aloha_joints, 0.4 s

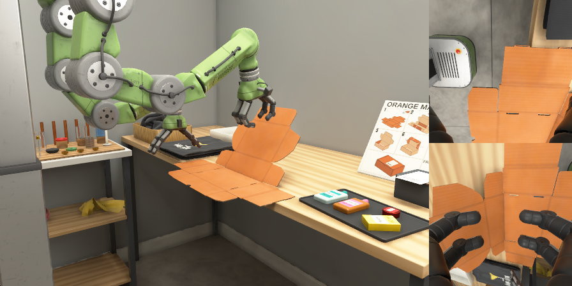R joints -4 -10 72 60 137 132 -42, 570 -146 1039, 29 10 -95, -96 2 -29, 44, tips 19 -30 130, 18 30 131, -18 30 130, -18 -30 131. L joints 7 -3 30 85 57 -145 -128, 474 244 886, 0 0 -100, 100 1 0, 126, tips 18 100 129, 18 -101 129, -18 -102 129, -18 102 129. Torso joints 778. Base. Camera -162 -1004 1211, 54 82 -21, 83 -55 -1
[0.116, -0.061, 0.521, 1.484, 1.003, -2.529, -2.243, 1.00, 0.018, 0.100, 0.129, 0.018, -0.101, 0.129, -0.018, -0.102, 0.129, -0.018, 0.102, 0.129, -0.062, -0.174, 1.254, 1.042, 2.390, 2.296, -0.732, 0.35, 0.019, -0.030, 0.130, 0.018, 0.030, 0.131, -0.018, 0.030, 0.130, -0.018, -0.030, 0.131, 0.778, 0.000, 0.000, 0.000]

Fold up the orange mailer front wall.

[0.110, -0.079, 0.539, 1.481, 0.985, -2.481, -2.106, 1.00, 0.018, 0.101, 0.127, 0.018, -0.102, 0.129, -0.018, -0.103, 0.129, -0.018, 0.103, 0.129, -0.117, -0.322, 1.290, 1.170, 2.354, 2.290, -0.689, 0.35, 0.019, -0.030, 0.131, 0.018, 0.031, 0.130, -0.018, 0.031, 0.130, -0.018, -0.031, 0.131, 0.778, 0.000, 0.000, 0.000]
